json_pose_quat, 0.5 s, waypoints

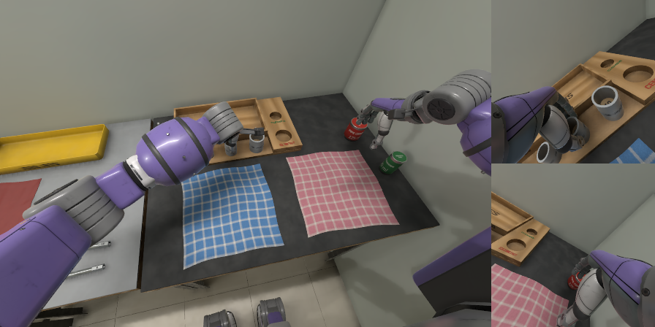R 437 -420 144, -1 0 -100, 98 -18 -1, 77, tips 15 0 125, 21 93 126, 4 93 125, -13 94 122. L 546 -53 55, 0 0 -100, -99 10 0, 34, tips 15 -22 124, 21 -70 125, 3 -71 125, -12 -65 122. Base. Head -11 56. Camera 131 -14 557, 55 -11 -83, -20 -98 0
{"right": {"position": [0.437, -0.420, 0.144], "rotation": [0.002, -0.767, -0.642, 0.002], "gripper": 0.077, "thumb": [0.015, 0.000, 0.125], "index": [0.021, 0.093, 0.126], "middle": [0.004, 0.093, 0.125], "ring": [-0.013, 0.094, 0.122]}, "left": {"position": [0.546, -0.053, 0.055], "rotation": [0.001, -0.670, 0.742, -0.001], "gripper": 0.034, "thumb": [0.015, -0.022, 0.124], "index": [0.021, -0.070, 0.125], "middle": [0.003, -0.071, 0.125], "ring": [-0.012, -0.065, 0.122]}, "base": [0.000, 0.000, 0.000], "head": [-0.200, 0.980]}

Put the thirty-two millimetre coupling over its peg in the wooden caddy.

{"right": {"position": [0.520, -0.476, 0.111], "rotation": [-0.001, -0.798, -0.602, -0.002], "thumb": [0.015, 0.001, 0.125]}, "left": {"position": [0.546, -0.052, 0.070], "rotation": [0.001, -0.670, 0.742, 0.000], "gripper": 0.058, "thumb": [0.015, -0.009, 0.124], "index": [0.021, -0.084, 0.125], "middle": [0.004, -0.084, 0.125], "ring": [-0.012, -0.082, 0.122]}, "base": [-0.001, 0.000, 0.000]}
